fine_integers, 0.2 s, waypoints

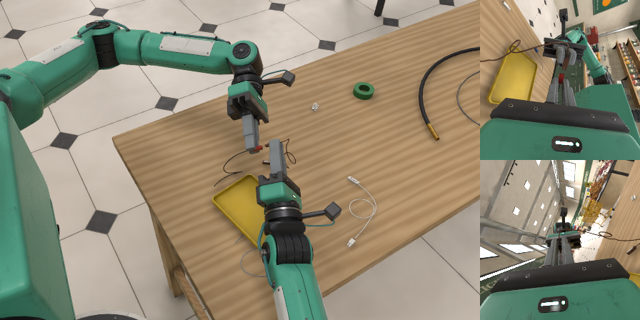R 571 70 183, 34 89 32, 51 11 -85, 9. L 537 108 164, -34 -89 -31, -51 -11 85, 9. Camera 259 -420 789, 29 60 -75, 91 -42 1
57095,6986,18269,-12780,-581,-7094,871,53708,10830,16424,17319,-7517,662,871

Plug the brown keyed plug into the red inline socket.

57109,7013,18259,-12791,-603,-7093,7,53675,10841,16407,17322,-7511,667,0
